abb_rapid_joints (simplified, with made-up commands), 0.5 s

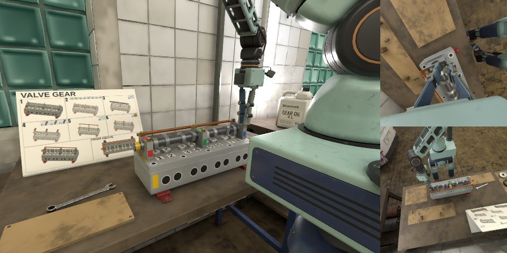R joints -34 48 -74 122 57 59 27, 396 -159 999, 0 1 -100, -99 17 0, 19. Torso joints 438. Base. Camera -89 393 1159, 81 -52 -27, -53 -85 2
MoveAbsJ [-33.8,48.0,-74.4,122.0,57.5,58.7,27.0], v10, fine, tool0;
g_MoveTo 18.6;
Set_torso [437.6];
Set_base [0.0,0.0,0.0];

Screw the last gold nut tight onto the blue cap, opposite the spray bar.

MoveAbsJ [-27.2,36.6,-62.3,121.7,44.8,49.2,-29.3], v100, fine, tool0;
